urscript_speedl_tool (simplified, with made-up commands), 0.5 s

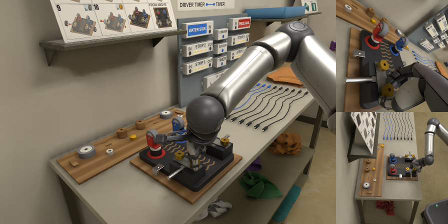R 50 350 474, 0 100 0, 4 0 100, 29, tips 12 19 104, 20 60 105, 5 60 105, -8 35 51. Base. Camera 426, -2 40 92, 100 5 0

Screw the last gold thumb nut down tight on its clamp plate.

speedl(in_tool([-0.001, 0.000, -0.001, 0.01, -0.02, -2.06]), a=5)
rq_move(163)
set_thumb([0.000, 0.000, 0.000])
set_index([0.000, 0.000, 0.000])
set_middle([0.000, 0.000, 0.000])
set_ring([0.000, -0.002, 0.004])
set_base([0.000, 0.000, 0.000])
